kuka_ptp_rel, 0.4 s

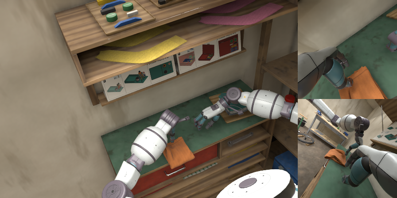R joints 128 60 -93 89 -35 54 105, 792 -230 926, 14 38 -91, 10 91 40, 37, tips 22 29 154, 30 87 155, 5 87 154. L joints 120 24 -76 90 58 -86 59, 848 -35 907, -11 1 -99, -99 7 11, 47, tips 21 -25 153, 30 -91 155, 6 -92 154. Torso joints 286. Base. Camera -164 394 2185, 71 -24 -66, -43 -89 -14

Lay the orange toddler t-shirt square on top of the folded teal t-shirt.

R: PTP_REL {A1 -0.30, A2 4.59, A3 0.25, A4 8.69, A5 -1.59, A6 -12.17, A7 4.17}
R: GRIP(70.3)
R: SET_thumb({thumb_x -0.1, thumb_y -14.6, thumb_z -0.6})
R: SET_index({index_x 0.0, index_y 13.8, index_z 0.1})
R: SET_middle({middle_x 0.0, middle_y 13.3, middle_z 0.0})
L: PTP_REL {A1 0.73, A2 1.90, A3 1.38, A4 2.15, A5 0.16, A6 0.84, A7 -2.49}
L: GRIP(46.4)
